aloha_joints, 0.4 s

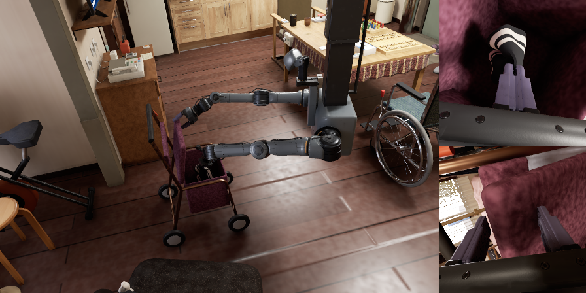R joints 87 7 -57 22 -35 -11 -30, 897 -131 717, 84 31 -46, -43 -16 -89, 67. L joints 84 -15 147 13 47 22 15, 743 -18 468, 34 -41 -85, -76 -65 0, 3. Torso joints 131. Base. Camera 288 1515 1784, 17 -79 -59, -98 -14 -11
[1.459, -0.263, 2.559, 0.233, 0.820, 0.392, 0.263, 0.03, 1.520, 0.122, -0.992, 0.379, -0.619, -0.194, -0.520, 0.71, 0.131, 0.000, 0.000, 0.000]

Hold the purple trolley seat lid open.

[1.435, -0.261, 2.600, 0.255, 0.766, 0.421, 0.202, 0.00, 1.526, 0.103, -0.992, 0.341, -0.592, -0.168, -0.534, 0.69, 0.130, 0.000, 0.000, -0.001]
